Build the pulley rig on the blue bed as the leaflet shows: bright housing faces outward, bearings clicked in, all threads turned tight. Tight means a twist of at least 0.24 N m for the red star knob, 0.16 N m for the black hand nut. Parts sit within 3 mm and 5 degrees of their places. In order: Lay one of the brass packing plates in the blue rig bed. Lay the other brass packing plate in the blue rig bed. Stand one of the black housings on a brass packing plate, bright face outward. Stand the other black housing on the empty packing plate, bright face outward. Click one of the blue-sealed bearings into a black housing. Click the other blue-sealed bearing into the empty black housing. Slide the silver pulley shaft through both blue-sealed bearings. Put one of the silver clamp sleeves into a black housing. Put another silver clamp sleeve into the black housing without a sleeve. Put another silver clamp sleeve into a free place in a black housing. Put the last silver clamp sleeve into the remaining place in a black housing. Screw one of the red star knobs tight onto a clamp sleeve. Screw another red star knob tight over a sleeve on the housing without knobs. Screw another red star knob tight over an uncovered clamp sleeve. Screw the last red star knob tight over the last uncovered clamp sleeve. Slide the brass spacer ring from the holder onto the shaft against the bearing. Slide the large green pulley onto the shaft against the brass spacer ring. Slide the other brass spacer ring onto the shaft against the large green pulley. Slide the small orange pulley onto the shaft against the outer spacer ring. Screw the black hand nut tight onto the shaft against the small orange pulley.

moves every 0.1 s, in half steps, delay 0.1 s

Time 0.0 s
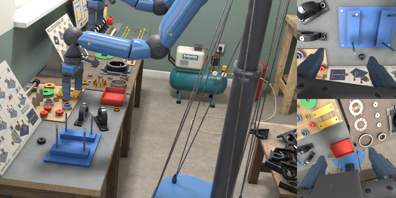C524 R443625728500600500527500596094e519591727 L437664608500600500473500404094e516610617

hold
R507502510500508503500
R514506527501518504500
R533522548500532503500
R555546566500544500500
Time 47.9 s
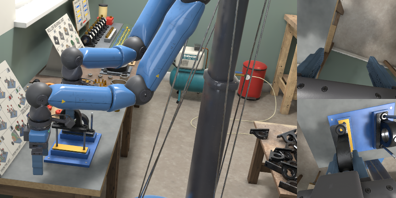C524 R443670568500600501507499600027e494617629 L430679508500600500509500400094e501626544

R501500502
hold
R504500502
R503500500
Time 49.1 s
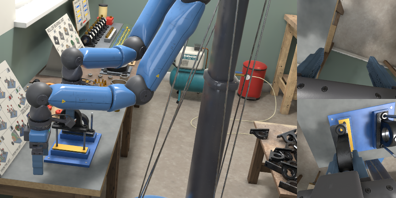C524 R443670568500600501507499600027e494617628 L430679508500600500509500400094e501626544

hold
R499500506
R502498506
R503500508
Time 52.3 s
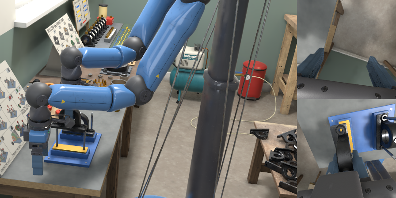C524 R442670568500600500507500600027e494618629 L430679508500600500509500400094e501626544

R504500505
hold
R506500501
R506500501
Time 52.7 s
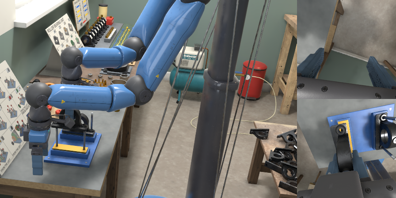C524 R442670569500600500508500600027e494618630 L430679508500600500509500400094e501626544

R507500502
R507498500
R506498498
R500496497
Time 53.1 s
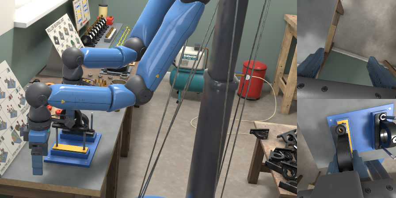C524 R443671569499600501508499600027e495619630 L430679508500600500509500400094e501626544

R500494500
R500496500
R500498500500500503500
R499502498
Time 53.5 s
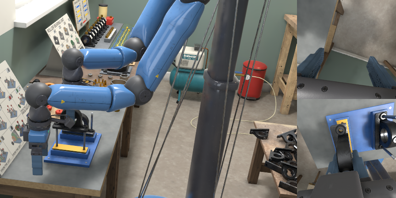C524 R443671569500600501507499600027e495619630 L430679508500600500509500400094e501626544

R499504498
R500504500
R502506499
R502506499
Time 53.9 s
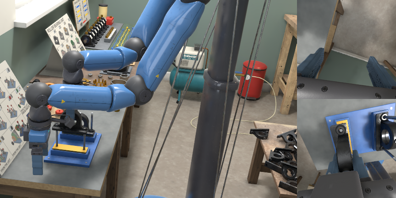C524 R443674569499600501508499600027e495619630 L430679508500600500509500400094e501626544

R500506500
R500506500
R500506500
R500506500501500502500
